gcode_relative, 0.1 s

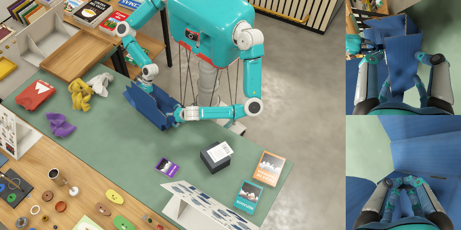R 443 -121 48, 44 -3 -90, -57 76 -31, 0, tips 0 -6 123, 7 0 122, 0 8 123, -8 0 123. L 413 128 101, 2 -67 -75, -72 51 -47, 66, tips 0 40 123, 39 0 123, 0 -40 123, -41 0 123. Base. Camera 994 894 1501, -34 -46 -82, -72 69 -8

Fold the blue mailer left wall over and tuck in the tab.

T1 G91 G1 X0.0 Y0.0 Z0.0 A0.0 B0.0 C0.0 S0.0
T2 G91 G1 X-4.2 Y18.5 Z-2.2 A-0.6 B-0.2 C-0.1 S65.4
